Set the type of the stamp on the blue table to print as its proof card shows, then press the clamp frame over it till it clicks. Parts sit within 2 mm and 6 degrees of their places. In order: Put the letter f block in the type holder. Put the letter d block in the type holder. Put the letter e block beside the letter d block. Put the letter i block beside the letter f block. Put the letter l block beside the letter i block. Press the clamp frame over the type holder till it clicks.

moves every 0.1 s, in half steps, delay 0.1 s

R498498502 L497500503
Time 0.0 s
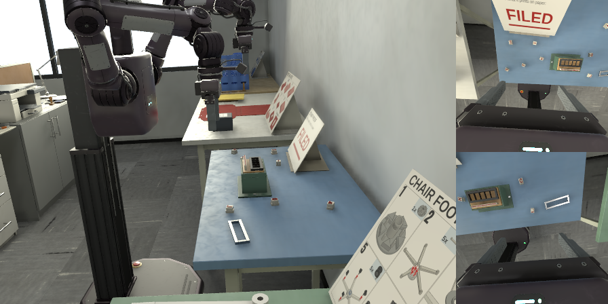C517 R487565525500600500494500400110e414485504 L516541624500600500494500400110e452474670

R498494502 L498494502
R498484502e506484501 L498484502e503486495
R497468503e506468501 L497470503e504470499
R497456503e505458503 L497458503e503462497
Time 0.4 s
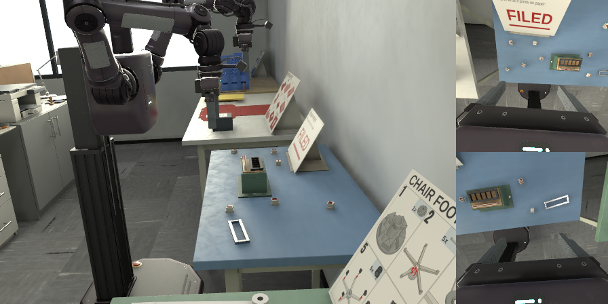C517 R487563524500600500494500400110e414484504 L516538624500600500494500400110e451473669

R497448503e503456505 L497448503e498460489
R498452502e503456503 L498452502e500460490
R498456502e505458503 L498456502e503460495
R498458502e506458501 L498460502e505462497
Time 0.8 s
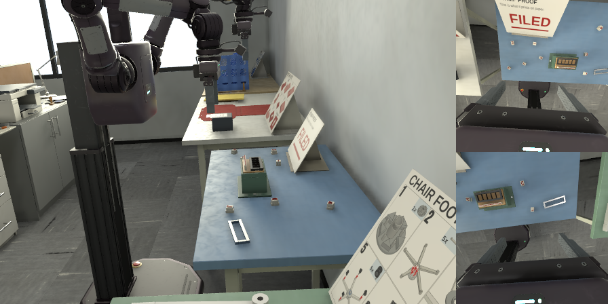C517 R487552525500600500494500400110e413474505 L516528624500600500494500400110e451463668

R500458502e506458501 L497458503e503462497
R497460503e506460501 L497460503e503462497
R497458503e506460501 L497458503e503462497
R498458502e506460501 L497460503e505462497
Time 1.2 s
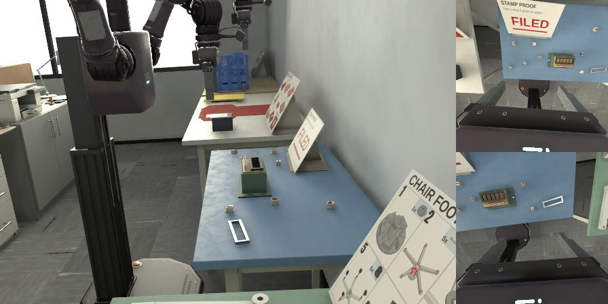C517 R487543525499600500494500400110e413465505 L516518624500600500494500400110e451454668

R498460502e506460501 L498462502e505462497
R497468503e507462497 L498470502e508464502
R497482503e509474498 L497482503e509476504
L497494503
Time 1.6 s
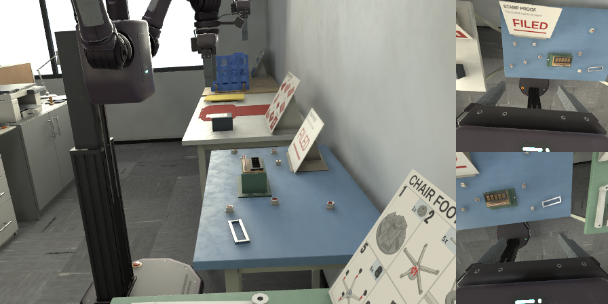C517 R487536525500600500494500400110e414457505 L516511624500600500494500400110e451445669

hold
hold
hold
hold
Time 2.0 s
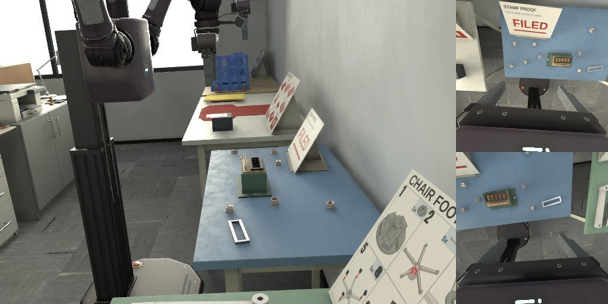C517 R487536525499600500494500400110e414456504 L516511624500600500494500400110e452444670

B501498500
B504492499
B507484497
B511475496
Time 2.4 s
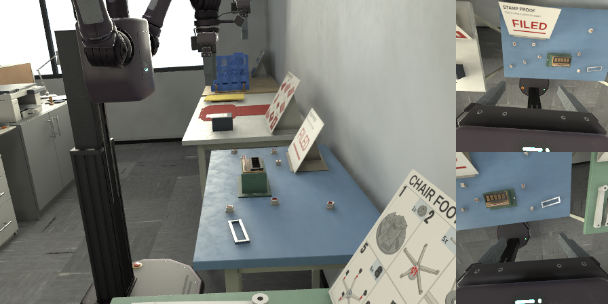C517 R487535523500600500493500400110e414456503 L517511623500600500494500400110e452444668

B515467495
B519460493
B521455492
B523450492
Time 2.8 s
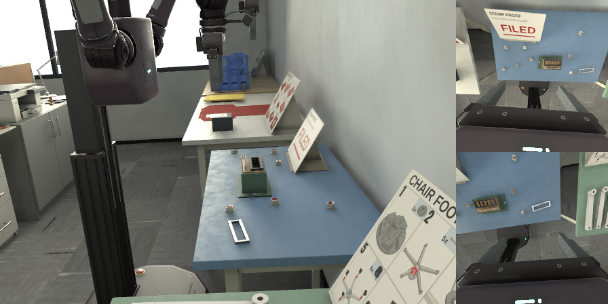C517 R492536505500600500492500400110e418456488 L524511603500600500492500400110e459444652

B524447492
B525444491
B525443490
B526444491
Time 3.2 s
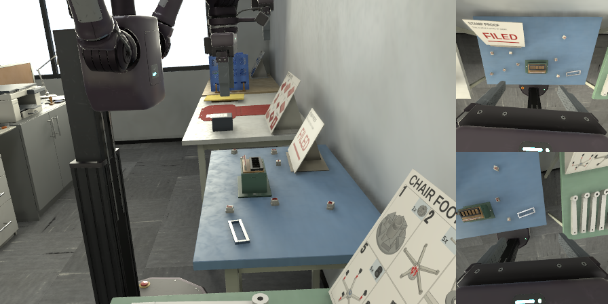C517 R498536477500600500489500401110e424456463 L533511575500600500489500401110e469444627

B525446491
B523448491
B521453492
B519459494
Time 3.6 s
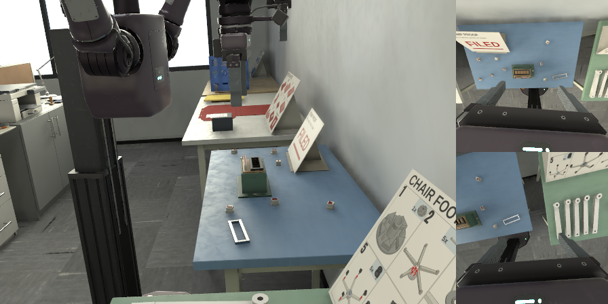C517 R504536449499600501486501401110e429456438 L541511546500600500486500401110e478444600

B517465495
B513472495
B509480496
B506488498
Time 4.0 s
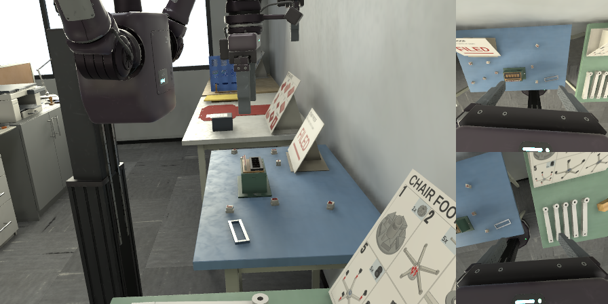C517 R507536432499600501485500401110e432455421 L546511529500600501485500401110e484444582

hold
hold
L499514506500512500460 B500500500
L504532499500528500460
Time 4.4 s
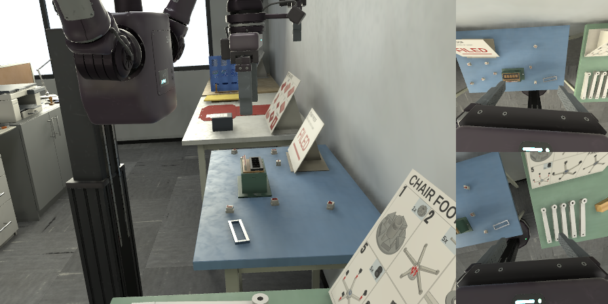C517 R507535431500600500484500401110e432455417 L546511527500600500483500401110e486444579

L512556492500550500460
L516574491500570500500e541526511
L517584496500580500500e550534513
L519586498498582498460e547536508
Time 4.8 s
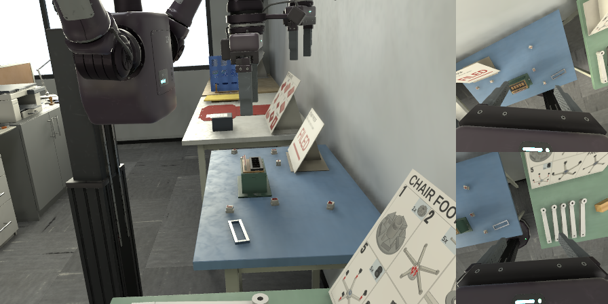C517 R507536430500600501484501401110e433456417 L549525525500600501443500418087e491448580

L516586499498582498460e544538503
L515586497498584500467e546540497
L517586496500584500500e546544494
L519586496500584498500e550554494
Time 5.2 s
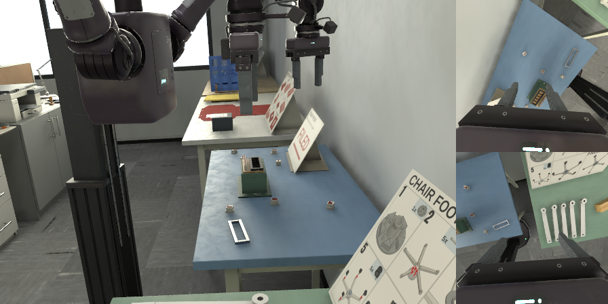C517 R507535431500600500484500401110e433456417 L554545524500600500405500469050e501456581

L517588496498586498500e550560494
L517586497498584500500e543558491
L517586497500584500500e538558486
L517586497500584498500e536560483
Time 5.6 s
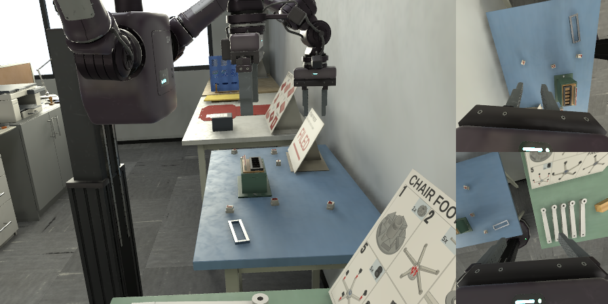C517 R507536430500600500484500401110e433456417 L558565523500600500406500533037e512468580

L517586496498584498500e534564483
L517586496498586498500e532570482
L517586496500586498500e529574480
L517586496500584500500e523574476
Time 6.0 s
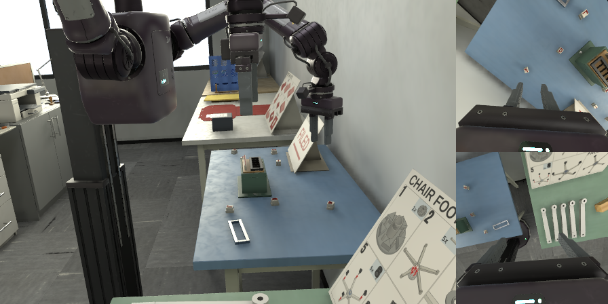C517 R507536430500600500484500401110e432456417 L563584521500600500446500584037e519482577

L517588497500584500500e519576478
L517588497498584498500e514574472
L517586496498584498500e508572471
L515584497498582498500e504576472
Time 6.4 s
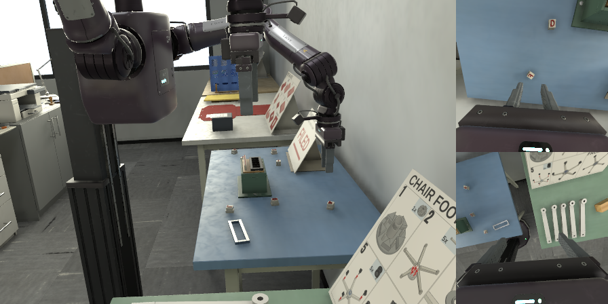C517 R507536430500600500484500401110e432456417 L567605520500600500508500600037e523498572

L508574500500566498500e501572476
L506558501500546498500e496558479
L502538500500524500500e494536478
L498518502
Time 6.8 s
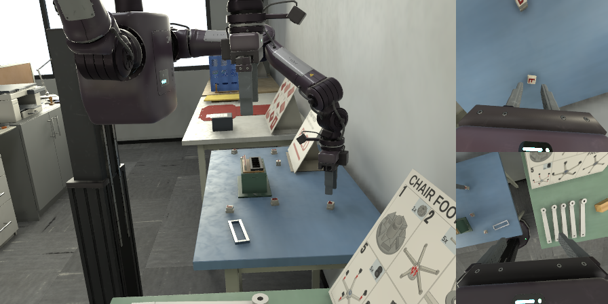C517 R507536430500600500484500401110e432456417 L569620519500600500550500587037e524512568

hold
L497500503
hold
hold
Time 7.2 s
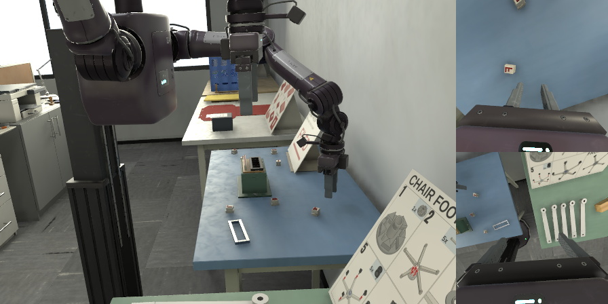C517 R507536430500600500484500401110e432456417 L569622519500600500551500586037e523514566

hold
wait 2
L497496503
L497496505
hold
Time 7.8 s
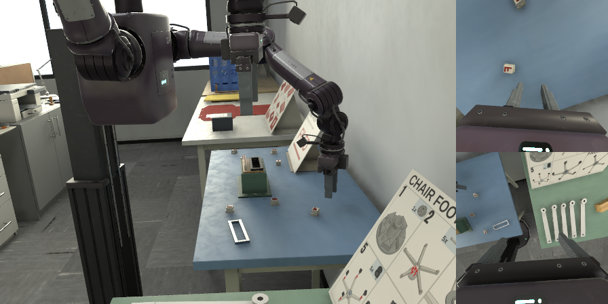C517 R507536430500600500484500401110e432456417 L569622519500600500550500586037e523514567

hold
L496498501
L496494501
L494480501498502500500
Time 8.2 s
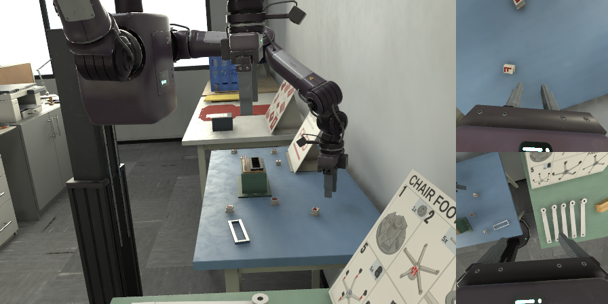C517 R507536430500600500484500401110e432456417 L569621519500600500550500586037e523514567

L485466495
L458468475500504500500
L434480457500508500500
L439508462
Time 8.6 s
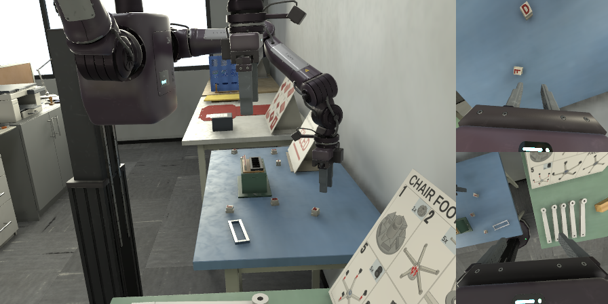C517 R507536430500600500484500401110e432456417 L563616515500600499553500585037e524509569

L462532476500504500500
L482534490
L496520501
hold
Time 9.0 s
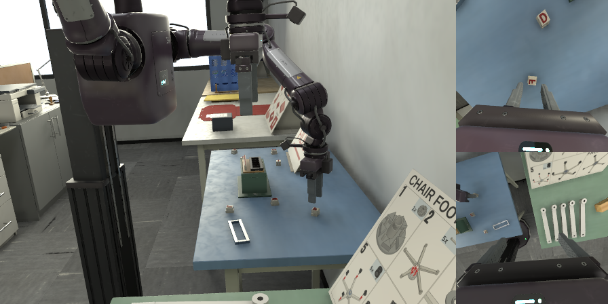C517 R507536430500600500484500401110e432456417 L556621510500600500555500583037e523512566

hold
hold
L498498502
hold
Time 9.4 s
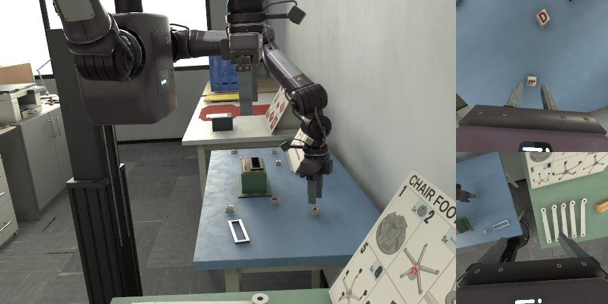C517 R507536430500600500484500401110e432456417 L556621511500600499555500583037e523512566

hold
hold
L498518502
L498536500502502500500
L498540500
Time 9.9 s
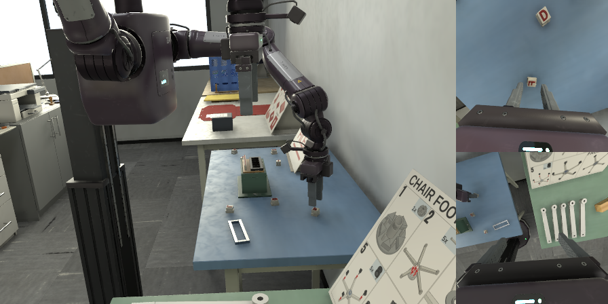C517 R507536430500600500484500401110e432456417 L556625510500600500555500583037e523514566

L500530500500500498500
L499516504
L497504503
hold
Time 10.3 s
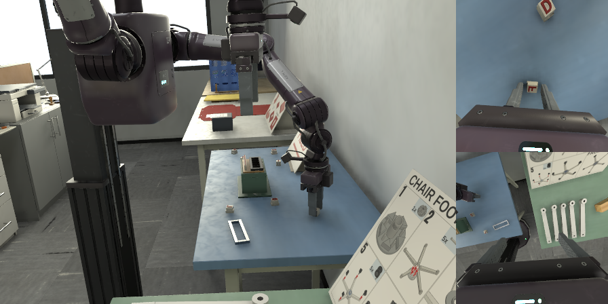C517 R507536430500600500484500401110e432456417 L556630510500600501556499583037e522518563

L498498502500500500463
hold
hold
hold
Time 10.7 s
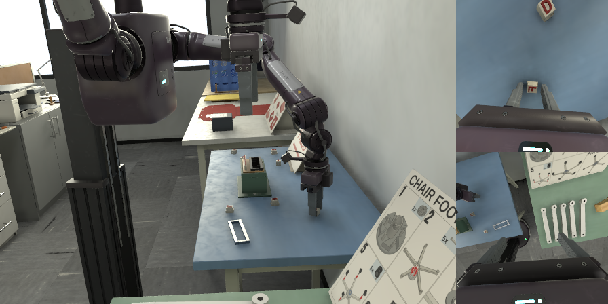C517 R507536430500600500484500401110e432456417 L556630510500600501556499583037e522519562

hold
hold
hold
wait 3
L495482505498492500500
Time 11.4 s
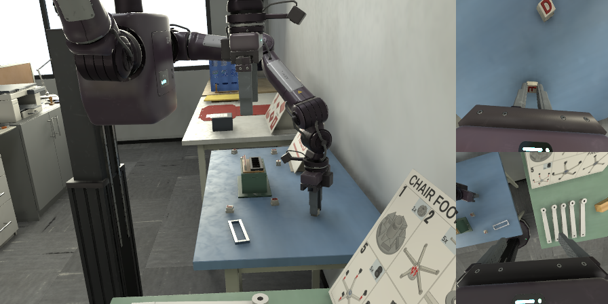C517 R507536430500600500484500401110e432456417 L556630510500600501556499583019e522519562

L492464510498478500500
L477454532500454500500
L460448551500432502500
L451450565500420502500
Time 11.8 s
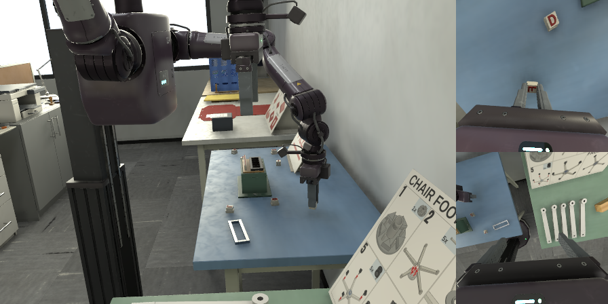C517 R507536430500600501484500401110e432456417 L553624513501600500539500592019e524515570

L446456570500416502500e499486592
L444460572500416502500
L444460572502416502500
L442464571502414502500
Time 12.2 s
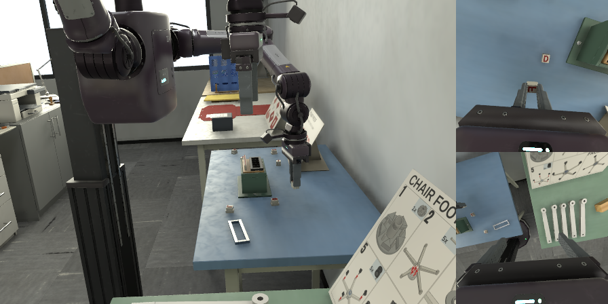C517 R507535431500600500484500401110e433455417 L543614528500600499477501597019e524512592

L444464572500414500500
L443464574500416500500e471486580
Re508500502 L444464572500416502500e466468571
L444468572502416502500e463468568
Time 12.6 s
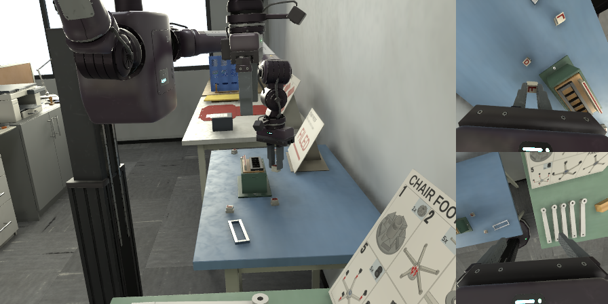C517 R507536430500600501484500401110e433456417 L530605543501600499422501563019e518510612

L444476570502420502500e460472561
L456496554500440502500e465490550
L472516533500460502500
L486522516502480502500
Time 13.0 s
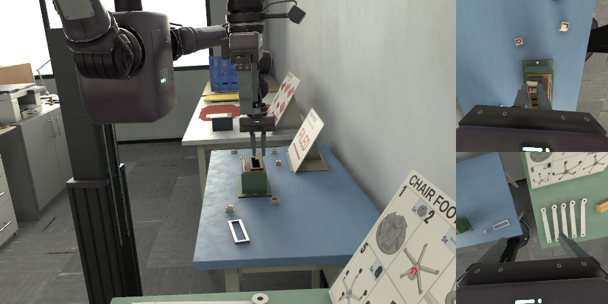C517 R507535431500600500484500401110e433456417 L519601557501600499401501511019e509505626

L495514505
L498506500
L498502500
hold
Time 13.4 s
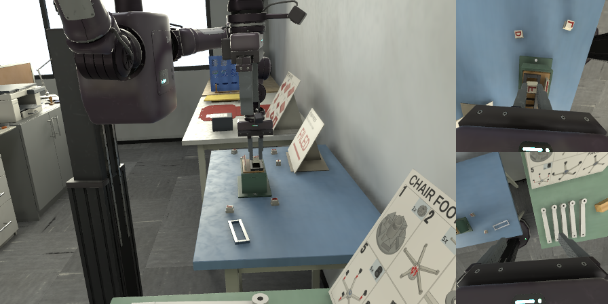C517 R507536430499600500484500401110e433456417 L518604559499600500400499502019e508507627

hold
hold
hold
hold
L500500500
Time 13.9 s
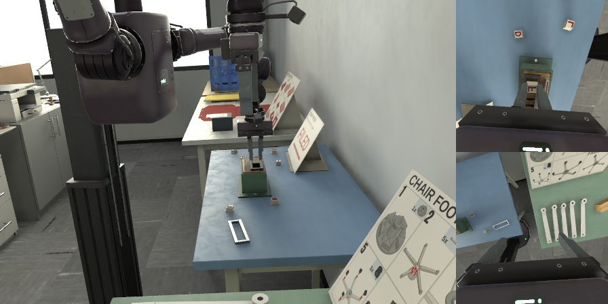C517 R507536430500600500484500401110e433456417 L518604559500600500400500502019e508507627

hold
hold
hold
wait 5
L498508500500498498500
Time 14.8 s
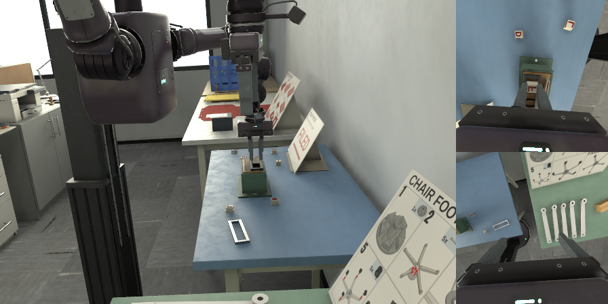C517 R507536430500600500484500401110e433456417 L518605559500600500400500502019e508507627

L498518500
L498520500
L498516500
L498514502
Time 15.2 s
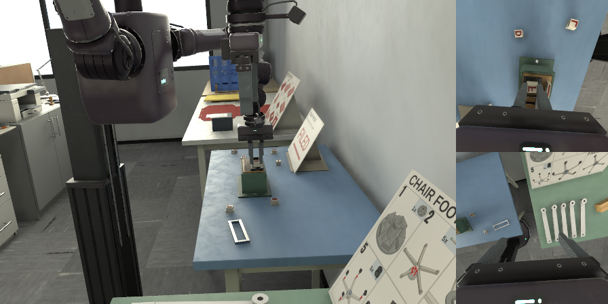C517 R507536430500600500484500401110e433456417 L518608559500600500400500502019e509509626

L500512502
L500506502
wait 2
L498500502500500500518
hold
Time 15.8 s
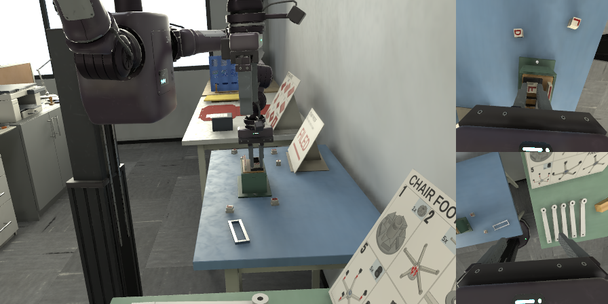C517 R507536430500600500484500401110e433456417 L518610559500600500400500502019e509510625

hold
hold
hold
hold
L498492500
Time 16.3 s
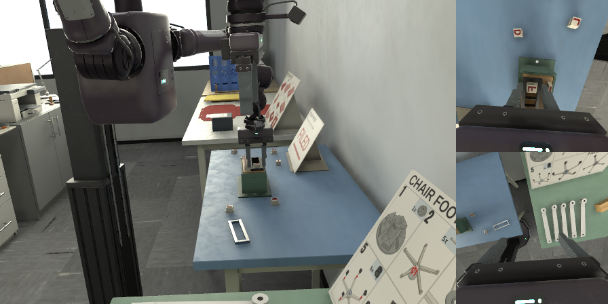C517 R507536430500600500484500401110e433456417 L518610559500600500400500502037e509510625

L498476500
L503470488500498500500
L511476468500494500500
L522494443500492500500e539492441
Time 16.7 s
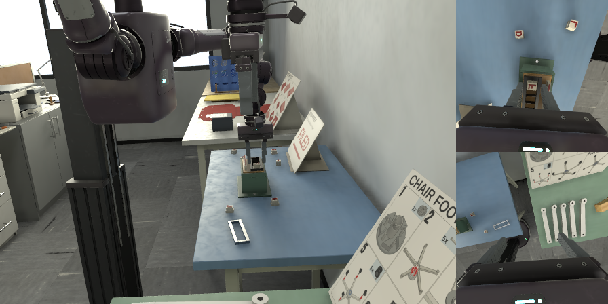C517 R507535431500600500484500401110e433456417 L518607558500600500400500501037e509509625

L531518421500490500500
L536536409500488500500
L534546409500488500500
L526548428498490498500
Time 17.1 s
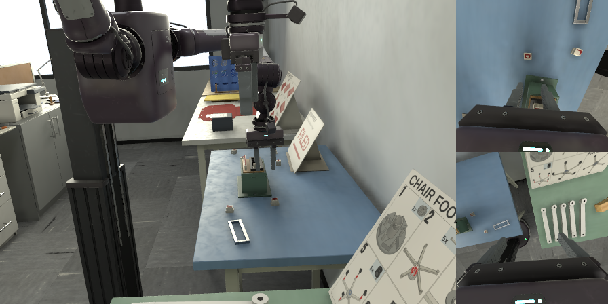C517 R507536430500600500484500401110e433456417 L525610542500600500400500493037e519510609

L515548460498492498500
L505540487
L500524498
L500510502
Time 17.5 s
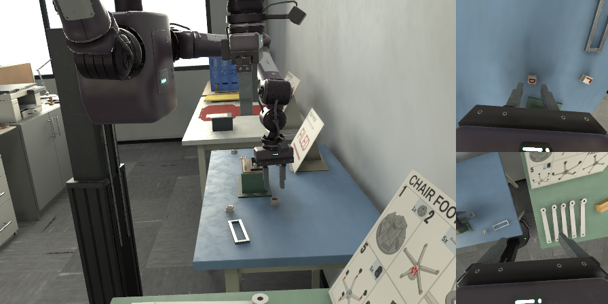C517 R507536430500600500484500401110e433456417 L529620531500600500401500487037e522518597

hold
hold
hold
hold
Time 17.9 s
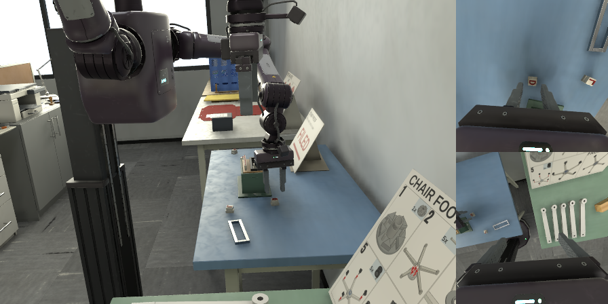C517 R507536430500600500484500401110e433456417 L529622531500600500401500488037e522519596

L498518502
L498536502500500502500
L497538503
L497530503e501512488
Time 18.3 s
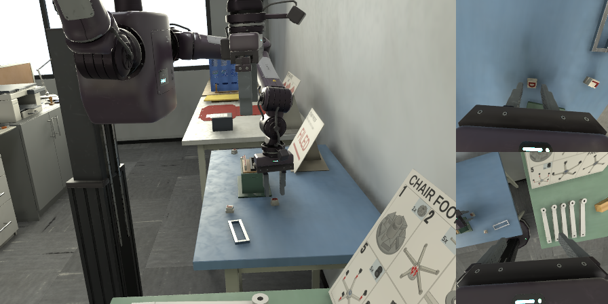C517 R507536430500600500484500401110e433456417 L529626531500600500401500487037e522521595

L498518502
hold
hold
L497498503500500500463
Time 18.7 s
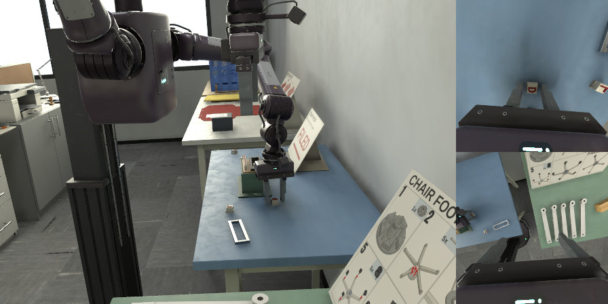C517 R507536430500600500484500401110e433456417 L529630531500600500401500488037e522523594

hold
hold
hold
hold
hold
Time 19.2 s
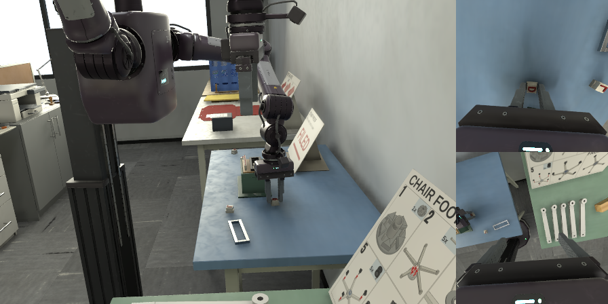C517 R507536430500600500484500401110e433456417 L529630531499600500401499488020e522522594

hold
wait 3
L499484504
L502466511500502500500
L510450537500504498500
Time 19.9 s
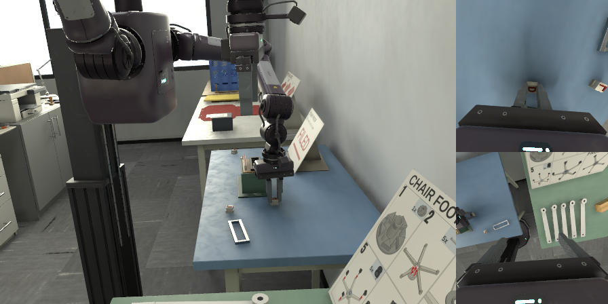C517 R507536430500600500484500401110e433456417 L529629531500600500401500488019e522522595

L521440566500506498500
L525442585500508500500
L522448597500508502500e470456582
L507450602500506500500
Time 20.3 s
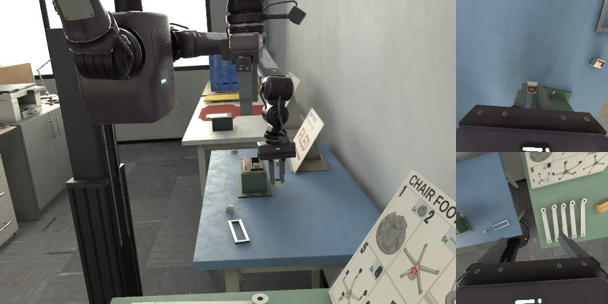C517 R507536430500600500484500401110e433456417 L533617543500600500400501492019e519514608

L489448600500506500500
L466448593500508500500
L447452587500508500500
L438462579502506500500
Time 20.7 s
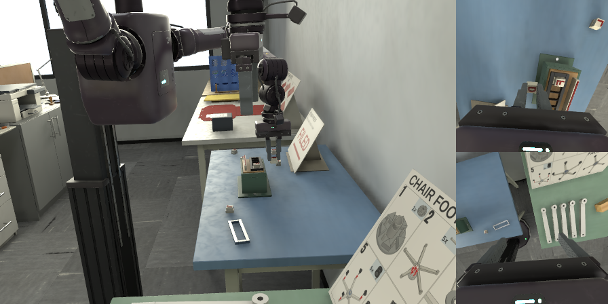C517 R507535431500600500484500401110e432456417 L531606565500600499400500498019e507506629

L439474567502506500500
L458498544e454502535
L478520524e483504511
L492524509500502500500
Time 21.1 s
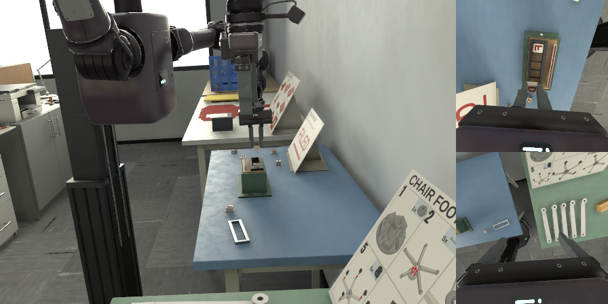C517 R507535431500600500484500401110e433456417 L519600580501600500400501502019e491506643

L496516501
L498504500500500500500
hold
hold
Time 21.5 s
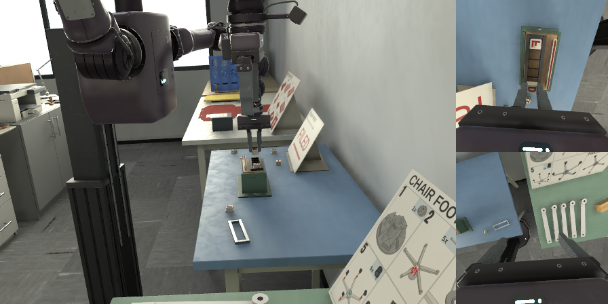C517 R507536431499600500484500401110e433456417 L518604581500600500400500503019e490507643

hold
hold
hold
hold
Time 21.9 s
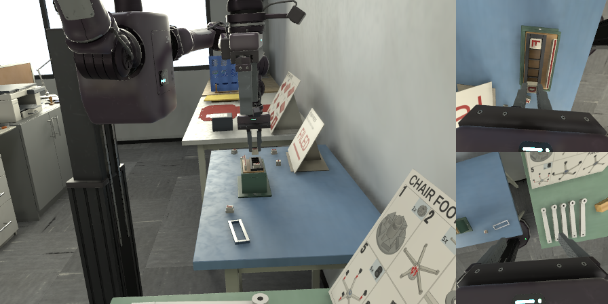C517 R507536431500600500484500401110e433456417 L518604581500600500400500502019e490507643

hold
hold
L496508499
L497518497500498500500
L497522497
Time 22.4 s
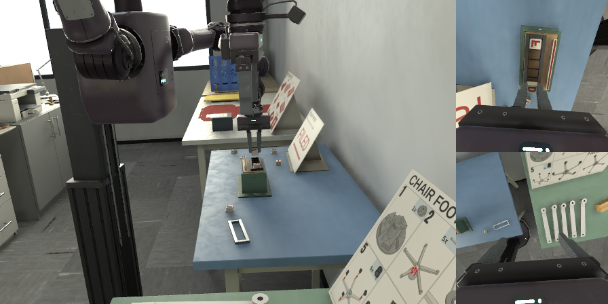C517 R507535431500600500484500401110e433456417 L518605581500600500400500502019e491507643

L498518500
L498514502
L498512502
L498508500500500500500
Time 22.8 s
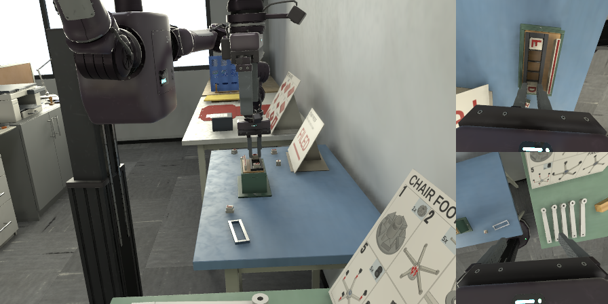C517 R507536431500600500484500401110e433456417 L518610580500600500400500502019e492509642

hold
hold
L498500500500500500518
hold
hold
